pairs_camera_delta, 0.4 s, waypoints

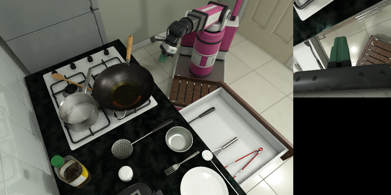R 89 -213 1080, -38 73 57, -27 -67 69, 0. Camera 1774, -4 -56 -82

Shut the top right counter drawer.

position x=+102 y=+28 z=+19 rotation rx=+4.9 ry=-6.7 rz=+4.4 grip=+1
